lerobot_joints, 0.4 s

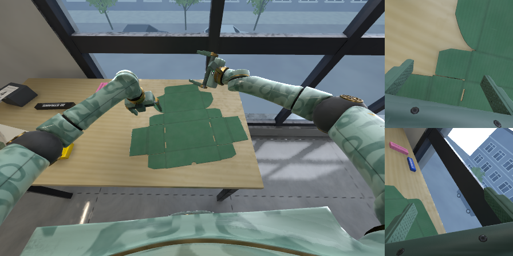R joints 74 29 -83 71 25 5 -10, 701 -55 1021, 70 70 -14, 49 -33 81, 110. L joints 61 28 -59 79 78 -96 76, 595 184 869, 27 -6 -96, 9 -99 8, 110. Torso joints 341. Base. Camera 137 -5 1366, 57 -3 -82, -6 -100 0
{"right_j1.pos": 73.9, "right_j2.pos": 29.1, "right_j3.pos": -83.2, "right_j4.pos": 70.7, "right_j5.pos": 24.7, "right_j6.pos": 4.6, "right_j7.pos": -9.9, "right_grip.pos": 100, "left_j1.pos": 60.6, "left_j2.pos": 27.8, "left_j3.pos": -58.9, "left_j4.pos": 78.5, "left_j5.pos": 78.3, "left_j6.pos": -96.3, "left_j7.pos": 75.8, "left_grip.pos": 100, "t1.pos": 341.0, "forward.pos": 0.0, "left.pos": 0.0, "turn_left.pos": 0.0}

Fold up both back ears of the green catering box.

{"right_j1.pos": 71.9, "right_j2.pos": 25.3, "right_j3.pos": -77.4, "right_j4.pos": 71.7, "right_j5.pos": 56.4, "right_j6.pos": -29.5, "right_j7.pos": 14.2, "right_grip.pos": 100, "left_j1.pos": 60.6, "left_j2.pos": 27.7, "left_j3.pos": -58.9, "left_j4.pos": 78.4, "left_j5.pos": 78.2, "left_j6.pos": -96.2, "left_j7.pos": 75.7, "left_grip.pos": 100, "t1.pos": 341.5, "forward.pos": 0.0, "left.pos": 0.1, "turn_left.pos": 0.0}
